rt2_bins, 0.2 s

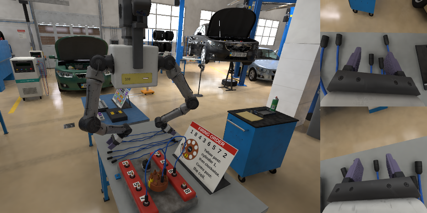R 20 -209 76, 3 -77 -64, -100 -4 0, 60. L -4 345 76, 7 77 -64, 100 -9 0, 60. Base. Camera 1182 -300 849, -85 37 -37, 38 92 4

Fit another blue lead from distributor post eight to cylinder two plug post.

0 127 128 120 128 128 128 182 128 128 120 128 128 128 185 128 128 128
